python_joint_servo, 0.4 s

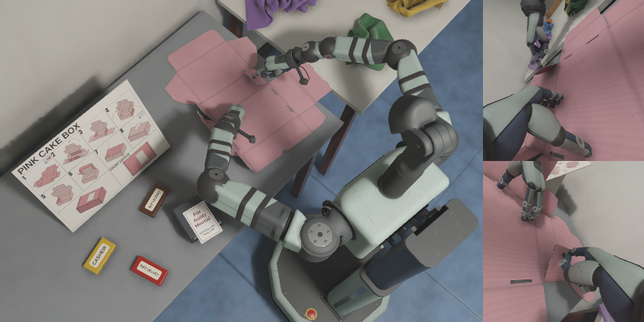R joints 89 33 65 71 18 -9 -88, 637 -129 41, 12 13 -98, 70 70 17, 0, tips 28 66 79, 24 91 103, 4 34 54, -8 32 49. L joints 91 28 62 82 24 -2 -85, 567 65 13, 2 -3 -100, -60 80 -3, 81, tips 13 10 103, 17 -89 104, 4 -89 105, -10 -90 102. Torso joints 694. Base. Camera -32 560 1585, 28 -25 -93, -62 -79 2
right.servo_j([1.561, 0.583, 1.135, 1.244, 0.319, -0.160, -1.537])
right.gripper.move(0.000)
right.move_thumb(0.028, 0.066, 0.079)
right.move_index(0.024, 0.091, 0.103)
right.move_middle(0.004, 0.034, 0.054)
right.move_ring(-0.008, 0.032, 0.049)
left.servo_j([1.592, 0.491, 1.084, 1.436, 0.420, -0.039, -1.492])
left.gripper.move(0.081)
left.move_thumb(0.013, 0.010, 0.103)
left.move_index(0.017, -0.089, 0.104)
left.move_middle(0.004, -0.089, 0.105)
left.move_ring(-0.010, -0.090, 0.102)
torso.move(0.694)
base.move(0.000, 0.000, 0.000)

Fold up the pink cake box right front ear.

right.servo_j([1.664, 0.732, 1.154, 1.352, 0.409, -0.213, -1.568])
right.move_thumb(0.027, 0.065, 0.080)
right.move_index(0.024, 0.093, 0.102)
left.servo_j([1.548, 0.482, 1.069, 1.406, 0.397, -0.038, -1.506])
left.gripper.move(0.071)
left.move_thumb(0.018, -0.004, 0.106)
left.move_middle(0.003, -0.086, 0.107)
